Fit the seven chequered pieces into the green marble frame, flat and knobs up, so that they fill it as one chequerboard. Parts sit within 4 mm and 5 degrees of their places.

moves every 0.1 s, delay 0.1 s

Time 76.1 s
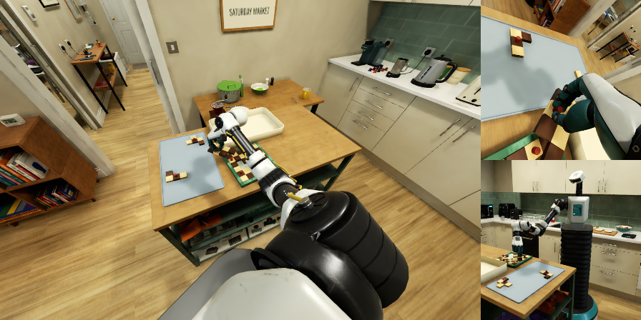C547 R475640395501600505402500521005t516536624i523557625m506556625r490543556l478542551e538609322 E456547

R555498489501466500500
R554499489501467501500
R552502490501468501500
R547507491500471501500
R538514492500477500500
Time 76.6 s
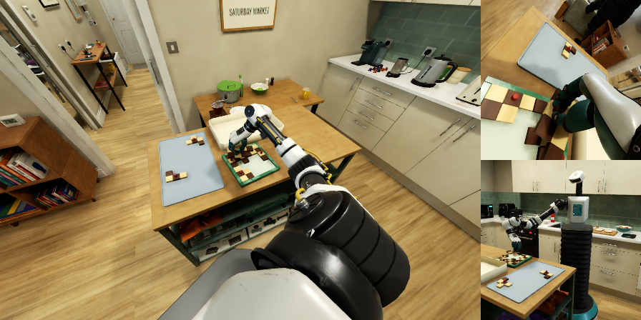C547 R501641390497600507406500466005t516536624i523557625m506556625r490543556l478542551e555598325 E456547

R527521494500484500500
R515522496500491500500
R506519497
R501512498500499499500
hold
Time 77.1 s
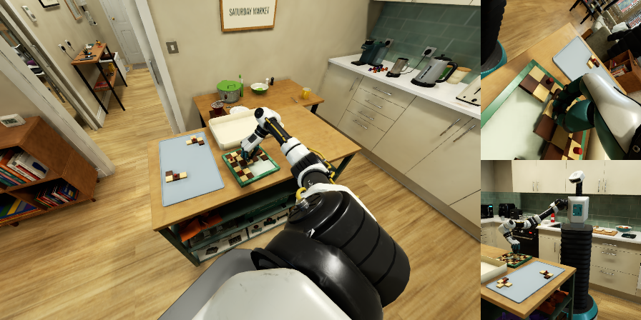C547 R511651388495600506415499448005t516536624i523557625m506555625r490543556l478542551e554600325 E456547

hold
hold
R500499499500498498500t500510497m500496498
R500501500500497496500
R499503499500497497500
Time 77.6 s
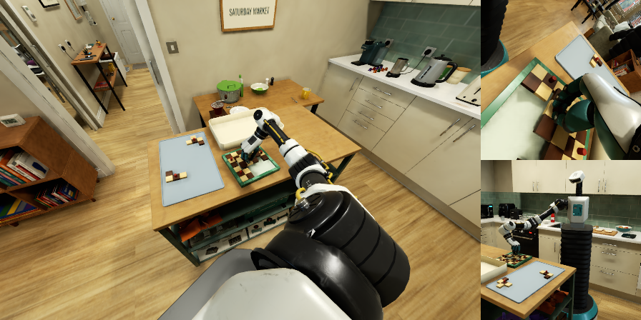C547 R511653389497600506416501446005t516536624i523557625m506556625r490543556l478542551e551600326 E456547

R499504499
R500505499
R500505498
hold
R500500498
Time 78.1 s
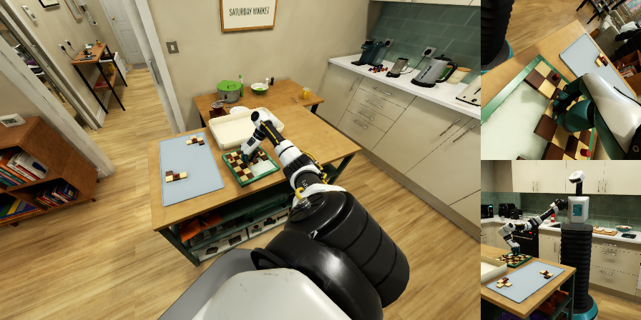C547 R511656389499600506417503444005t515537624i523557625m506556625r490543556l478542551e549601326 E456547

hold
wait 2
R499499499
R498501499500501499500
R497501499500502499500
R497500499500502500500t500508497i500497499m500496498
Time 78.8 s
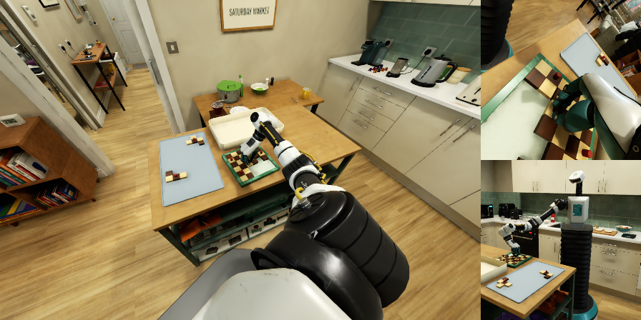C547 R510657389500600506417503445005t515537624i523557625m506556625r490543556l478542551e547602326 E456547

Rt500503499i500499499m500499499
Rt500499500i500501500m500501500
R499497499t500497500i500503500m500503500
Rt500495500i500505500m500505500
R500496498t500490500i500510500m500511500r500500503l501498502
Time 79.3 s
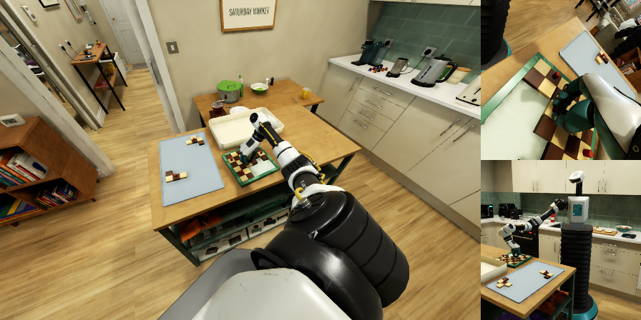C547 R510657389500600506416503446010t515534624i524559625m506558625r490543556l478542551e547602326 E456547

R500494498t500493500i500507500m500509500r500499503l500498505
R501488498m500505500r500498507l501498505
R500482498r500499504l500500502
R500480498r500500504l500500502
R500482498r500500502l500500502
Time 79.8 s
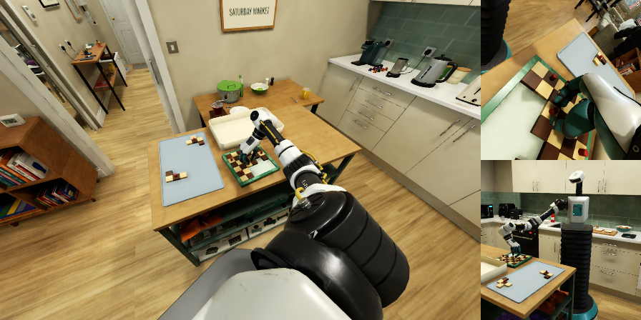C547 R510652389500600506416503446026t515526624i524567625m506568625r490541562l478540556e550600326 E456547

R500488498r500500502
Rr500500502l501500502
hold
Rr500499501
Rr500499501l500500501
R497495498501502500500
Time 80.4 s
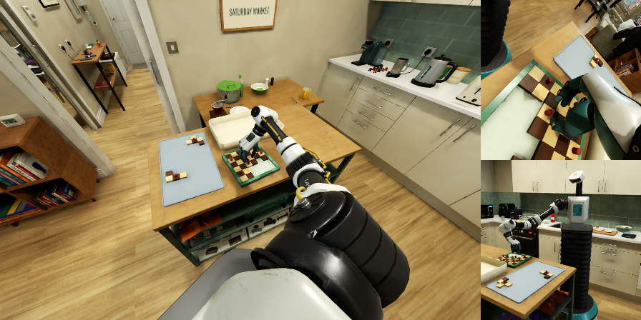C547 R510649389500600506416503446026t515526624i524567625m506568625r490540566l479539559e551599326 E456547

R492490497500504500500
R483487495500507500500
R471488493500511500500
R458491490500516500500
R446494487499521500500
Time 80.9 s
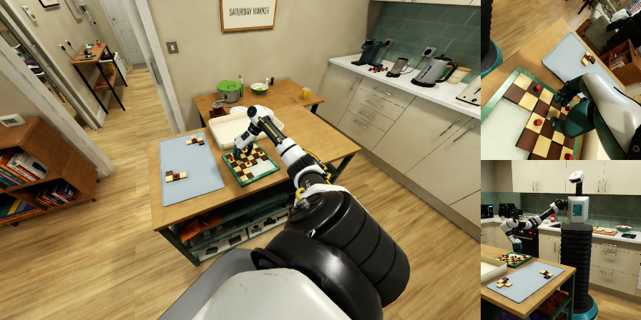C547 R499645387501600506408503460026t515526624i524567625m506568625r490540566l479539560e551602324 E456547

R438496486499525500500
R435498485499526501500
R435498486499526501500
R435498485499526501500
R435498485500526501500
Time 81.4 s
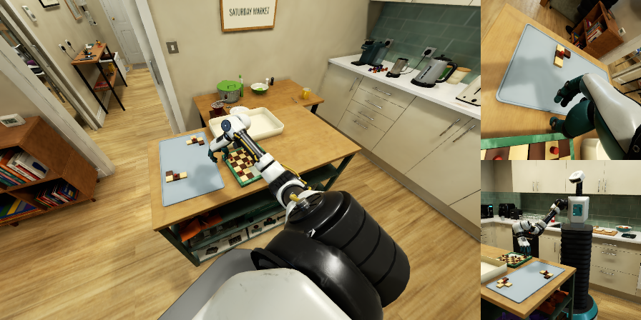C547 R468644380502600502400502502026t515526624i524567625m506568625r490540566l479539560e532615316 E456547

R435498485500526501500
R436498486500526500500
R436498486500525500500
R439500485500524500500
R443503486500523501500
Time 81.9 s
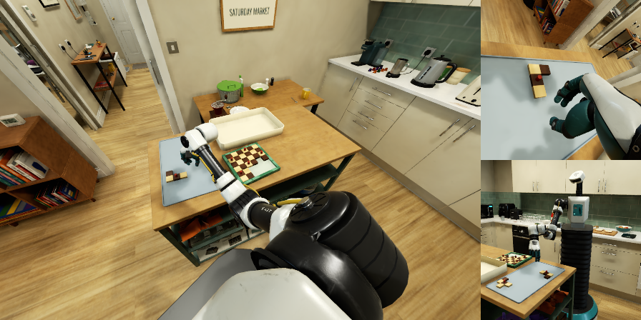C547 R436644373501600500411501545026t515526624i524567625m506568625r490540566l479539560e499620301 E456547

R452506488501520501500
R462511491501516500500
R474514493501511500500
R486514496
R494510497500502500500
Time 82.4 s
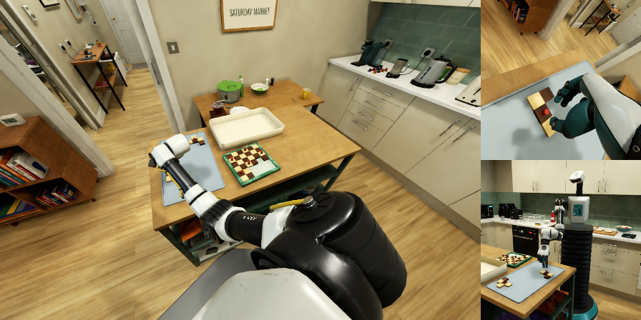C547 R419650370500600500424500565026t515526624i524567625m506568625r490540566l479539560e485616293 E456547

hold
R500500499
hold
hold
R501505498t500503500i500497500m500497500
R501511498501500501500i499499500m500498500r500500499l500500499
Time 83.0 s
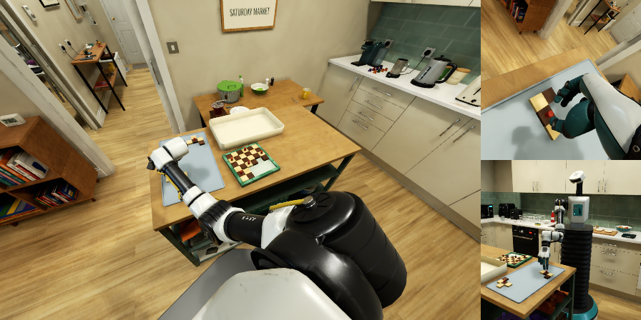C547 R419651370500600500425500566026t515526624i524567625m506567625r490540566l479539560e485616293 E456547

R501517498i500498500m500497500r500501500l501500500
R501518499t500502500i500499500
R500513499t499503500i500496500m500496500
R500506498t499503500i500496500m500495500
R500500498t500503500i500496500m500495500
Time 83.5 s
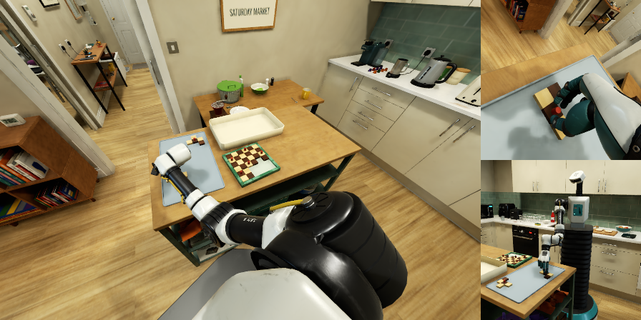C547 R419659370500600500424499566017t515531624i524563625m506562625r490541566l479539560e487618292 E456547

Rt500503500i500496500m500495500
R500498499t500503500i500496500m500495500
Rt500503500i500496500m500495500
Rt500504500i500495500m500497500
Rt500499500i500495500m500500499
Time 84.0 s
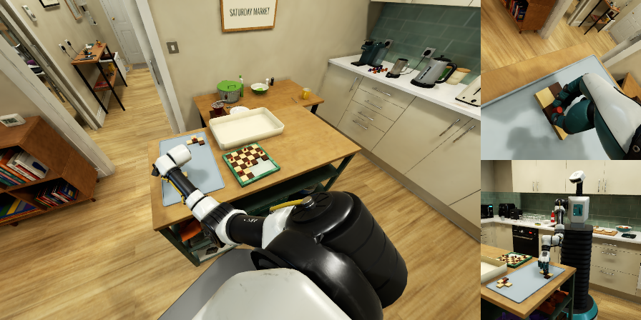C547 R419660370500600501424499566007t515534624i524557625m506556626r490541566l479539560e487618292 E456547

Rt500502500i500499500m500498499
Rt501507498i499499499m500495498r500500498l500500499
Rt501510497i499499498r500500497l500500497
Rt501510497i499496498m499495498
R500495499r500500497l500500497
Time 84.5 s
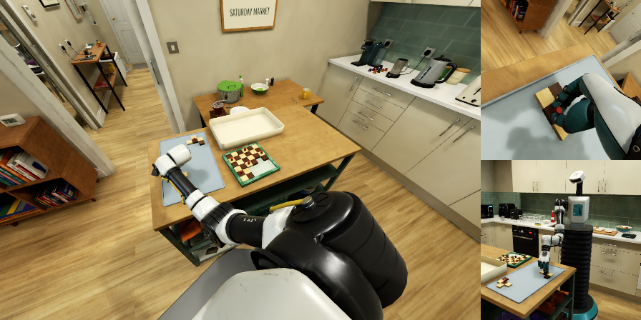C547 R419660370500600501424499566005t515535624i524556625m507555625r490541564l479539558e487618292 E456547

R500490499m499494498r500500497
R500481499r500500497l501500498
R500473498t500508498m500496499r500500497l501501498
R499466498
R499463498m500496498r500501497l500500498
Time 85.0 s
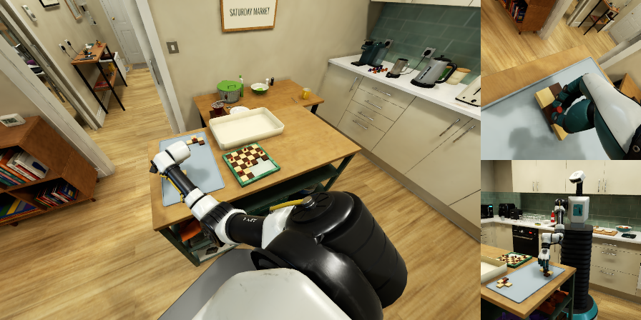C547 R419652370499600501425499566004t515535624i524556625m506554626r491540560l479540554e486617292 E456547

R500467499
R500474499r499501498l500501498
R500485499
hold
Rr500501499l500501500
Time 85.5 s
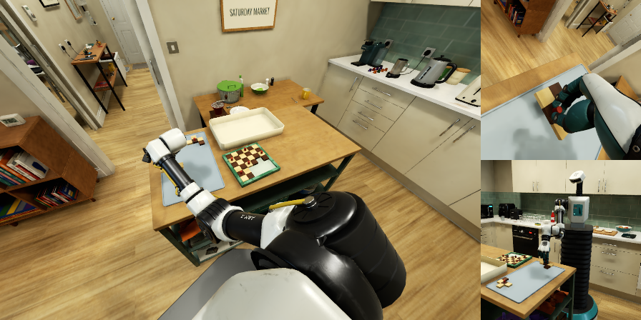C547 R419640370500600501425499566004t515535624i524556625m506553626r490542557l479541552e484615294 E456547

hold
hold
B499497495
B497489480
B494480463
B492473451
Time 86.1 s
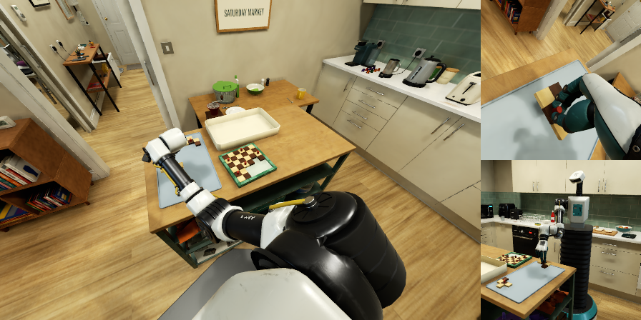C547 R420640370500600501425500566004t515535624i524556625m506553626r490542556l478542551e484615294 E456547

B492472450
B494478460
R498498497 B496488478
hold
Rt499509497
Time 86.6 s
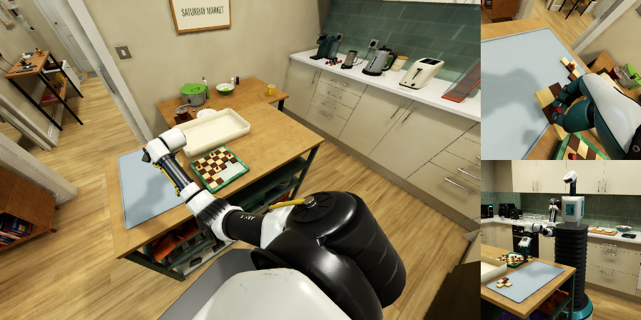C547 R418640369499600500425499566004t515535624i524556625m506553626r490542556l478542551e481615292 E456547

hold
hold
Ri499495498l500500499
Rr500501499
hold
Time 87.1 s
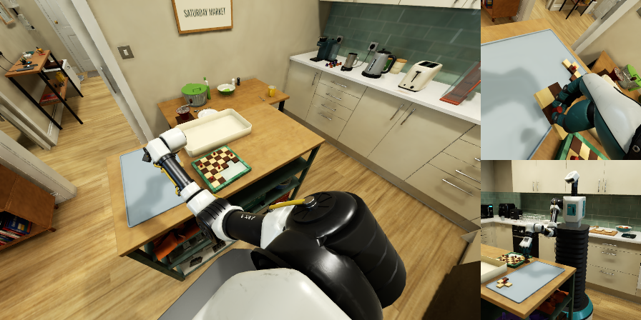C547 R419640370499600500425499566004t515536624i524555625m506554626r490543556l478542551e484615293 E456547

Rt500510497
hold
hold
R510498499500499500500
R521498500500497500500
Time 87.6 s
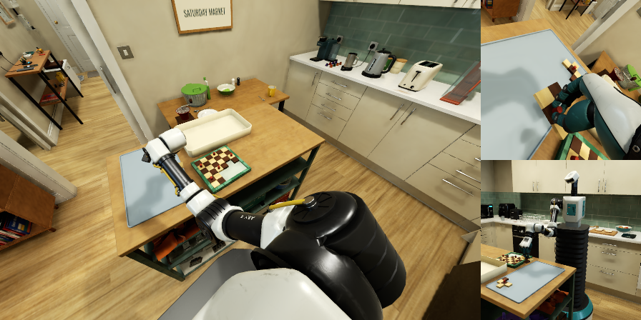C547 R420640370500600501424499565004t515536624i524555625m506554626r490543555l478542551e485615294 E456547

R535498501501495500500
R545498502501493500500
R556498502501491500500
R565498502500490500500i498494498m500494497
R569498503500489500500t500511496
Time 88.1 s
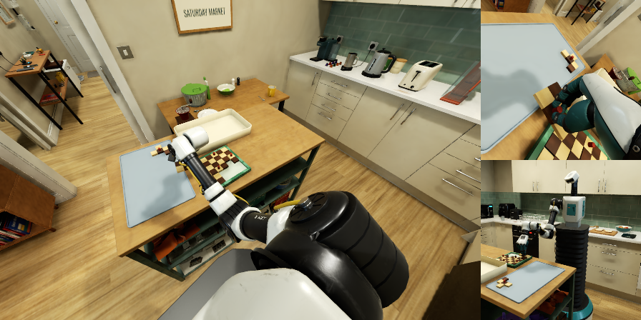C547 R444640371499600502417498555004t515536624i524555625m506554626r490543555l478542551e505624298 E456547

R570499503500489500500
R567499503501489500500
R565500502500490500500
R560503501500491501500
R556509501500491501500
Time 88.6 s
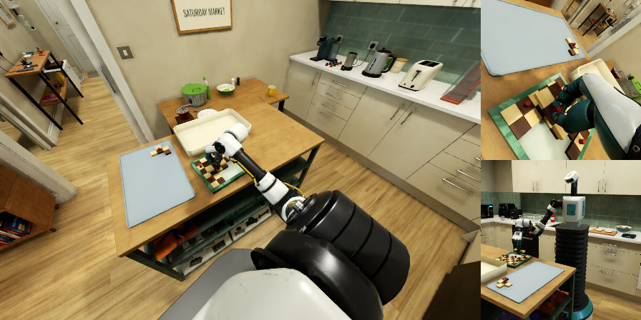C547 R476641373499600503408498540004t515536624i524556625m506554626r490543555l478542551e551618308 E456547

R544516501500493500500
R528522501500496500500
R513522500
R504518499499499500500
R500510499
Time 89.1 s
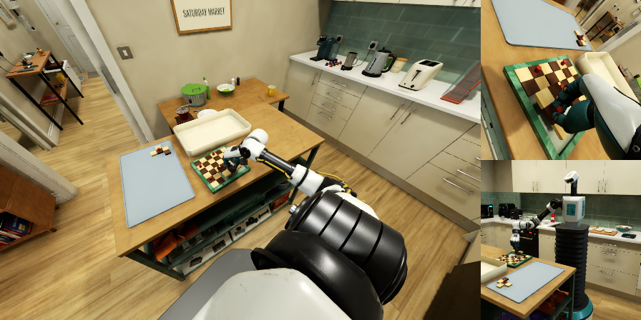C547 R489651373498600503406497533004t515536624i524556625m506554626r490543555l478542551e568609308 E456547

R499504500500500500500
hold
hold
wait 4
R499498500
hold
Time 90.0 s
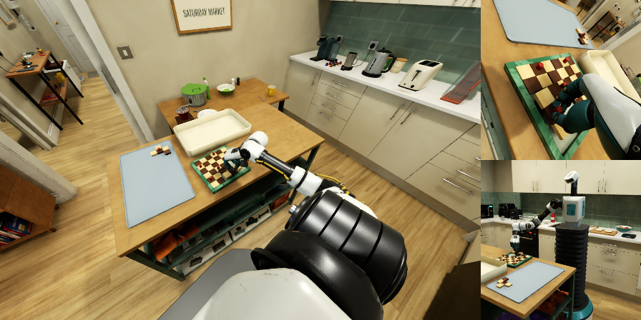C547 R489652374498600503406497533004t515536624i524556625m506554626r490543555l478542551e568610308 E456547

hold
hold
R499501498502503500500
R499503497504505501500
R499504497503504501500
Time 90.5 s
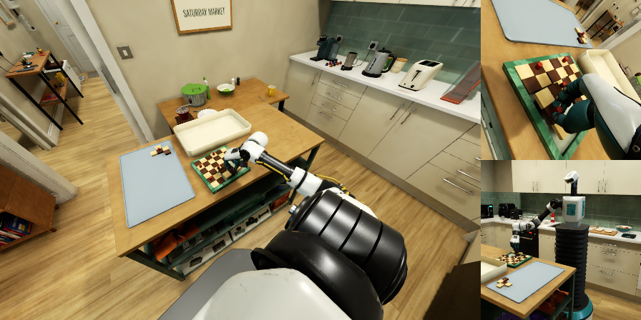C547 R489653374498600505407496536004t515536624i524556625m506554626r490543555l478542551e568611306 E456547

R499504498
R499505499
R499506499
hold
hold
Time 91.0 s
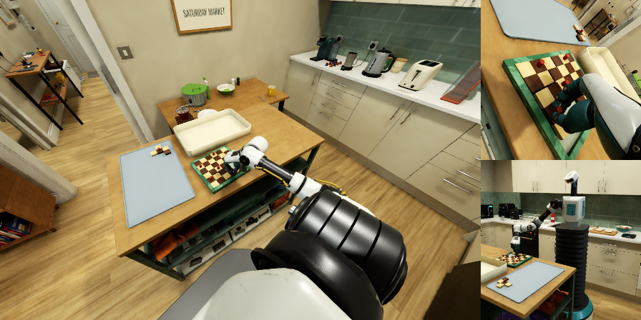C547 R489656373497600506407495537004t515536624i524556625m506554626r490543555l478542551e567613304 E456547

hold
R499500498
R498502497
R498502496
R499501496t500508498i499495499m500496498
R499499497t500503499i500498499m500499499
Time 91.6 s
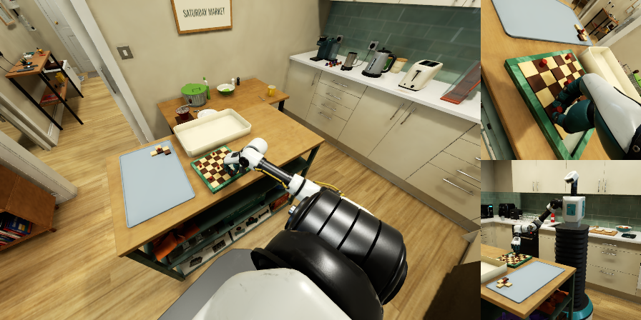C547 R489657372498600506407495537004t515536624i524556625m506554626r490543555l478542551e567613304 E456547

R499498498t500499500i500501500m500501500
Rt500497500i500503500m500503500
Rt500495500i500505500m500505500
R499497498t500490500i500511500m500514499r500498504l500498504
R499494499t500494500i500509500m500514499l500499503
R499488499m500507500r500498507l501498505
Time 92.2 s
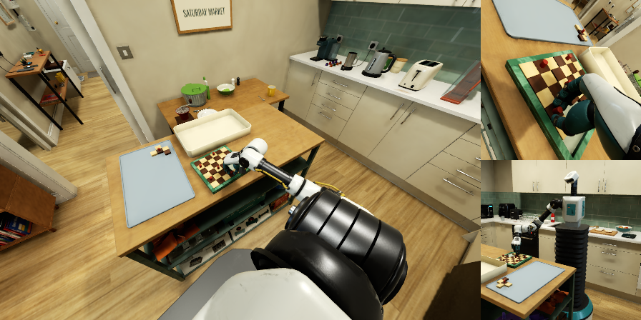C547 R489657372497600506407495537022t515528624i524565625m506565625r490542558l478541553e568613303 E456547

R499482500r500500504l501499503
R500477499m500498500r500500502
R500474499r500500502l500500502
R499476499m500499500r500499503
R499481499r500500502l500500502
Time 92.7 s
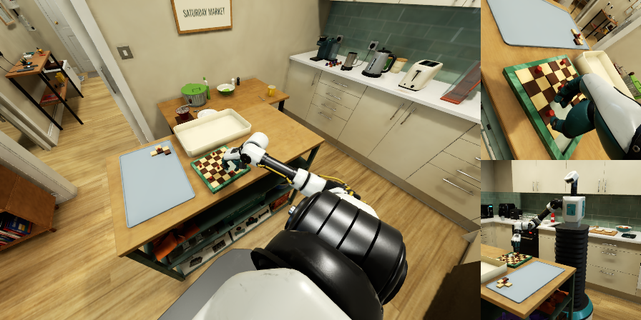C547 R489647372498600507407495537027t515526624i524568625m506568625r490541564l478539557e572606308 E456547

R499489499r500500502l500500502
hold
hold
B500500501
B503499508
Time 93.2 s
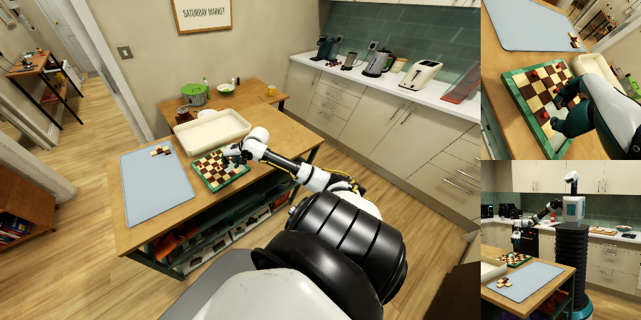C547 R489644372497600506407495537026t515526624i524568625m506568625r490540566l478539559e573604309 E456547

B507497520
B513494535
B518493548
B522492559
B524491567
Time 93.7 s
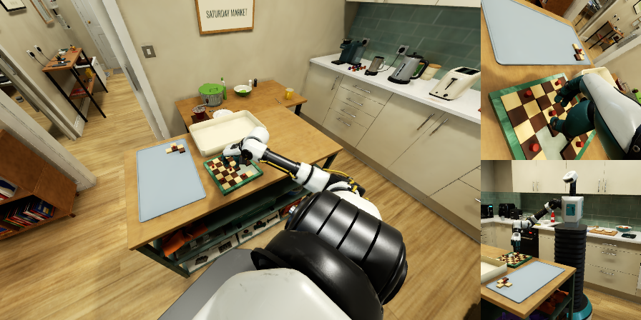C547 R489644372497600506407495537026t515526624i524568625m506568625r490540566l478539559e572604310 E456547

B526490573
B527490574
B527490573
B525491568
B522492560
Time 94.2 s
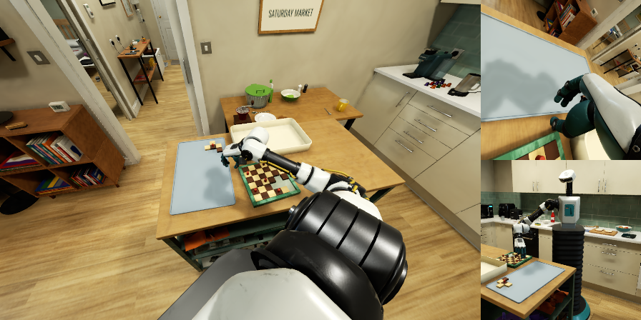C547 R489644372498600506407495537026t515526624i524568625m506568625r490540566l478539559e573604309 E456547

B518494549
B513495537
B508497522
hold
hold
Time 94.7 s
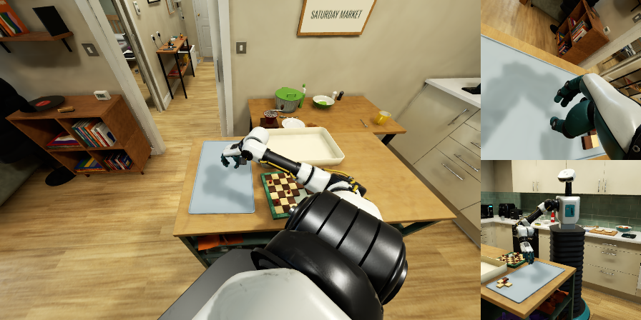C547 R489644371498600506407496537026t515526624i524568625m506568625r490540566l478539559e574604308 E456547

R501498506500502500500 B500500500
R502499518499504500500
R502499531499506500500
R503499541499508499500
R505499551498510499500
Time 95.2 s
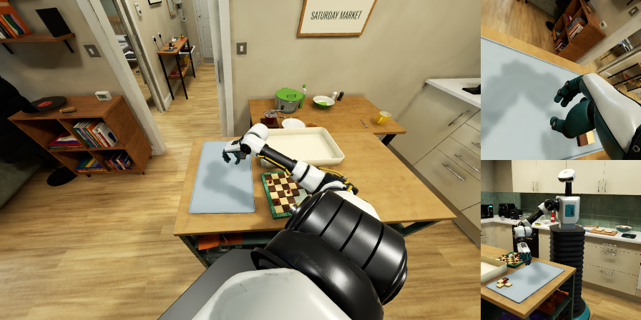C547 R490644383498600505410496544026t515526624i524568625m506568625r490540566l478539559e566607312 E456547

R507499557498511499500
R507499559498512499500
R507500559499512499500
R506503550499511500500
R505506541500509500500
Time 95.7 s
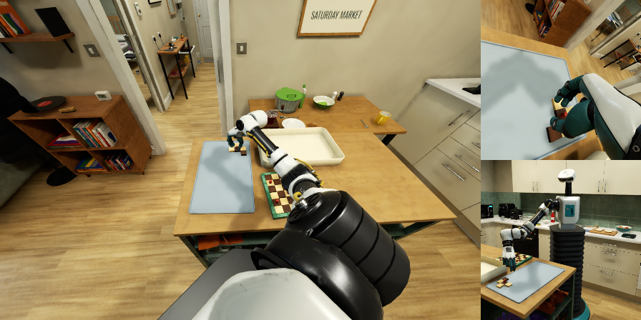C547 R494645411499600501420499561026t515526624i524568625m506568625r490540566l478539559e543606323 E456547

R504508529500506499500
R503509519500504499500
R502510510
R501509505501502500500
R501505501
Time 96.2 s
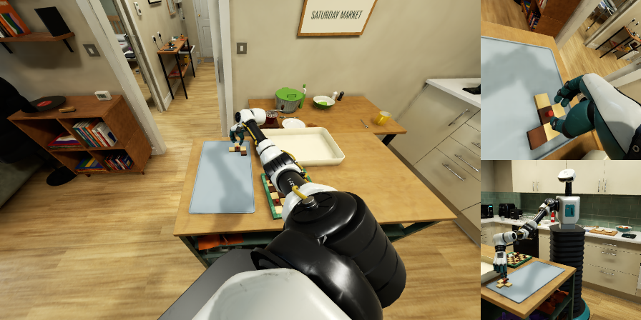C547 R495651421500600499425500566026t515526624i524568625m506568625r490540566l478539559e532602328 E456547

hold
R500498498
hold
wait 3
R501497498
R501497497
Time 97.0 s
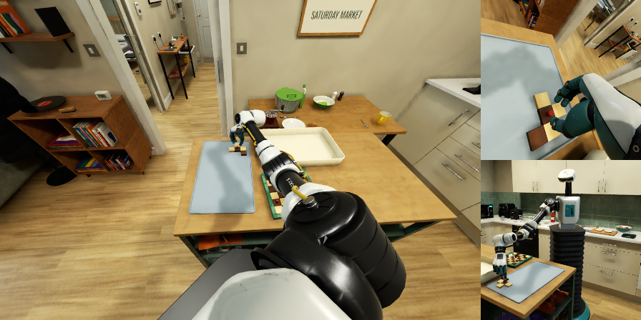C547 R495651421500600500425500566026t515526624i524568625m506568625r490540566l478539559e532602328 E456547

hold
hold
hold
R500504499t500501500i500499500m500499500
R499510500t501506499i499497499m500497499r500500498l501500499
R499516499t500501500i500499500m500499500r499500500l501500500
